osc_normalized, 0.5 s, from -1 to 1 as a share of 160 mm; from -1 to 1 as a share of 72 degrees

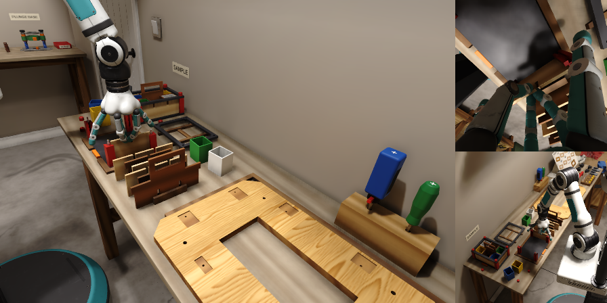R 391 -261 91, 1 0 -100, -16 -99 0, 2, tips 0 -8 145, 100 -33 140, 6 8 146, -6 8 146, -89 -29 145. Base. Camera 19 -942 484, 68 53 -51, 64 -77 7

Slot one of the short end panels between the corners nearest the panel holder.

[0.000, 0.001, -0.058, 0.003, 0.000, -0.001, 1.00, 0.000, -0.168, 0.143, 0.000, 0.000, 0.000, 0.095, 0.136, 0.127, -0.099, 0.137, 0.124, 0.000, 0.000, 0.000, 0.000, 0.000, 0.000]
